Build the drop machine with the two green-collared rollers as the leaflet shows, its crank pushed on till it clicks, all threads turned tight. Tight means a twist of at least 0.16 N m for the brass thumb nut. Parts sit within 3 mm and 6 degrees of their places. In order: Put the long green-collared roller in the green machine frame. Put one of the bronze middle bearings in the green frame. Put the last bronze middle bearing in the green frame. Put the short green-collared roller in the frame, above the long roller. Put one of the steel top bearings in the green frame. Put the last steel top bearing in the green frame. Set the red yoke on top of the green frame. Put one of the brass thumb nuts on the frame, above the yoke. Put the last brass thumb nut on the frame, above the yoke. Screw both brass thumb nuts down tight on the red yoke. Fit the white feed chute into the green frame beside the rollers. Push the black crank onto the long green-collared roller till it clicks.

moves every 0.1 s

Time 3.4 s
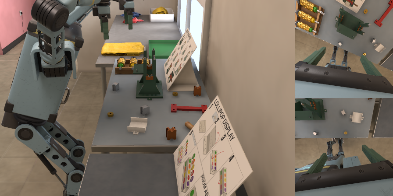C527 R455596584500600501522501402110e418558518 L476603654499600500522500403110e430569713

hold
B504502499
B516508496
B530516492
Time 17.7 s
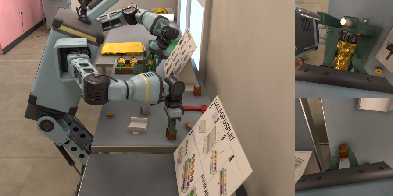C527 R527688531499600500484499599025e454625507 L503661655449586500586551501049e478598710

L500511500e502507500
L500506500e501505500
L500504500e501504499
L500502500e501502499
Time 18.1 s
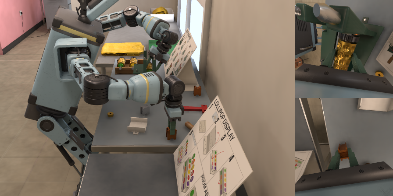C527 R527688531499600500483499599025e454625507 L503666655449586500586551501049e479601710

L500499499e500500499
Le500500499
hold
hold
L501495500
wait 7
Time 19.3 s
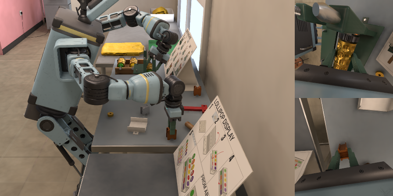C527 R527688531499600500483499599025e454625507 L503666655449586500586551501049e479601710

R499490500500498500500 L499502500500500500512
R499477502500494500500 L499504499
R498462509500484499500
R496454517500475500500 L499502500
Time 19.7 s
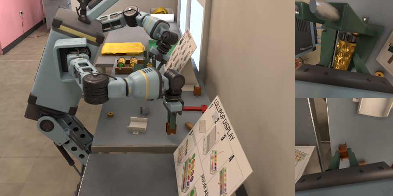C527 R526679533499600500472500596025e454624507 L503666655449586500586551501062e479601710

R495454526500470500500 L504494500
R494459533501467500500 L510484500
R493465537501466500500 L514475501
R493470538500467500500 L516471503
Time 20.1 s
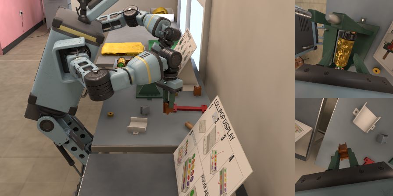C527 R523661546499600500430499571025e457621509 L507660655449586500586551501061e479600707

R493474539500467500500 L515467513500500498500
R493476539500467500500e517489509 L513465525500500497500
R493477539500467500500e518488511 L509466536500500496500
R493478539500467500500e519489512 L503471541500500496500
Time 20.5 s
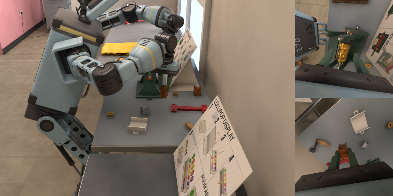C527 R520651564500600500404500528025e465617513 L512645665453588500588547501061e476594711

R493480539501468500500 L494480544500500496500e486477542
R493481539501468500500 L486490546500500495500e482478550
R493481539500467500500 L479500545500500495500e478483554
R493481540500467500500 L474508543500500495500e476489553
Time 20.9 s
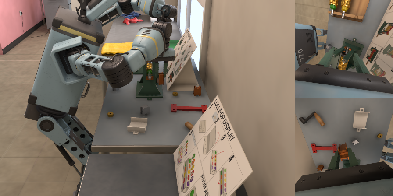C527 R516642581500600500403500478025e474612521 L506640684459591500591541501061e468585732

R493483540500467500500e520483522 L471515540500500495500e474494551
R493482541500467500500e517475523 L469518538500500495500e472497548
R492482542500468500500e517475526 L468520536500500495500e471501545
R492483543500468500500e516474529 L468521535500500495500
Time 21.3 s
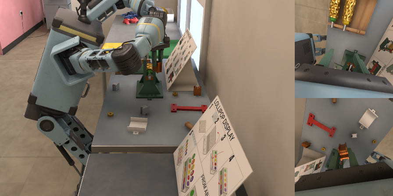C527 R512635599500600500426500433025e482603532 L493648701467594500594533501061e455583754

R492484545500467500500e516475532 L468522535500501496500e471517544
R492483547500467500500e517480536 L468522535500501496500e469522544
R492484549500468500500e518484540 L468523535500500495500e466523540
R492483549500470500500e512478541 L469522534500500495500e463527539
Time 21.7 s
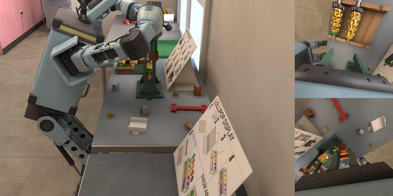C527 R508628620500600500467500405025e489593548 L478657716474597500597526500061e440591772

R491486545500474500500e509480539 L468523535500500496500
R493490539500480500500e508488534 L469522535500500496500
R496497525500488500500e506496522 L471522533500500497500e457533526
R498503511500494500500e503500509 L474521530500500498500e458535521
